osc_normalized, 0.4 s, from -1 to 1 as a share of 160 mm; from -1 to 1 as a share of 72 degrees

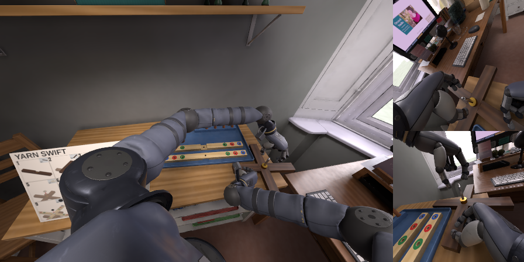R 522 147 34, 55 58 -60, 74 -68 1, 1, tips 19 34 124, 17 56 124, 6 44 73, -10 41 65, -21 39 58. L 615 78 122, 1 0 -100, -28 96 0, 51, tips 15 -14 124, 24 -80 125, 6 -80 125, -10 -40 66, -22 -39 59. Base. Head 46 44. Camera 104 58 638, 50 52 -69, 72 -69 0

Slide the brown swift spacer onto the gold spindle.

[0.000, 0.000, 0.000, 0.000, 0.000, 0.000, 0.88, 0.000, 0.000, 0.000, 0.000, 0.000, 0.000, 0.000, 0.000, 0.000, 0.000, 0.000, 0.000, 0.000, 0.000, 0.000, -0.168, 0.413, 0.300, 0.002, 0.006, 0.007, -0.10, 0.000, 0.000, 0.000, 0.000, 0.000, 0.000, 0.000, 0.000, 0.000, 0.000, 0.000, 0.000, 0.000, 0.000, 0.000, 0.000, 0.000, 0.000, 0.000, 0.000]
